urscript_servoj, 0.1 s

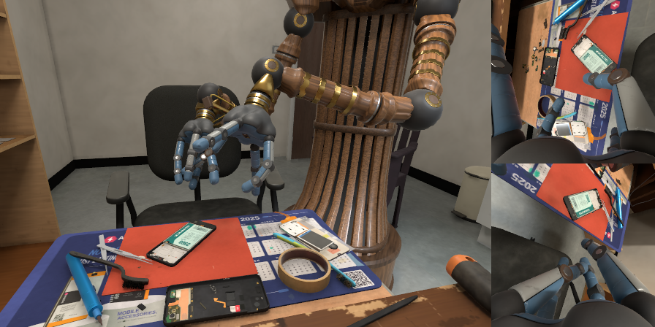R joints 61 18 -61 108 29 -74 68, 756 -257 734, 62 26 -74, 47 -88 8, 0, tips 0 28 161, 32 5 189, -1 36 190, -32 4 190. L joints 7 46 -61 85 8 -86 148, 830 -74 786, 61 3 -79, 6 -100 1, 60, tips 0 40 179, 146 0 158, 0 -40 179, -146 0 157. Torso joints 245. Camera 1276 241 1006, -81 -50 -31, -53 85 1
servoj([1.0678, 0.3188, -1.0715, 1.8780, 0.5012, -1.2985, 1.1834]) # right
rq_move(255) # right
set_thumb([0.000, 0.028, 0.161]) # right
set_index([0.032, 0.005, 0.189]) # right
set_middle([-0.001, 0.036, 0.190]) # right
set_ring([-0.032, 0.004, 0.190]) # right
servoj([0.1294, 0.7970, -1.0612, 1.4854, 0.1472, -1.5060, 2.5744]) # left
rq_move(177) # left
set_thumb([0.000, 0.040, 0.179]) # left
set_index([0.146, 0.000, 0.158]) # left
set_middle([0.000, -0.040, 0.179]) # left
set_ring([-0.146, 0.000, 0.157]) # left
set_torso([0.245])

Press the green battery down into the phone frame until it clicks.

halt
